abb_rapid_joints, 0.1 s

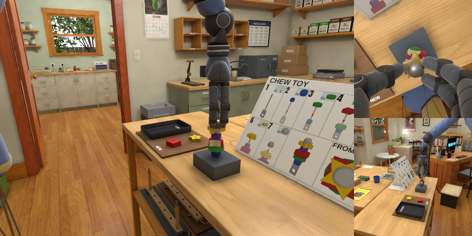R joints -10 136 -11 121 -46 27 -79, 549 -592 166, 0 -1 -100, -86 -51 0, 29, tips 0 -27 177, 15 25 178, -15 25 178. Torso joints 631. Base. Camera -42 -854 354, 79 54 -28, 56 -83 -2
MoveAbsJ [-10.1,136.2,-10.6,120.7,-46.1,26.6,-78.9], vmax, fine, tool0;
g_MoveTo 29.4;
Set_thumb [0.0,-26.9,176.6];
Set_index [15.2,24.8,178.3];
Set_middle [-15.2,25.2,177.7];
Set_torso [630.5];
Set_base [0.0,0.0,0.0];

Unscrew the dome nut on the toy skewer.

MoveAbsJ [-9.8,133.7,-8.7,120.3,-49.9,26.2,-54.0], vmax, fine, tool0;
Set_thumb [0.0,-27.3,176.5];
Set_index [15.2,25.5,178.3];
Set_middle [-15.2,25.6,177.8];
Set_base [0.1,0.1,0.0];
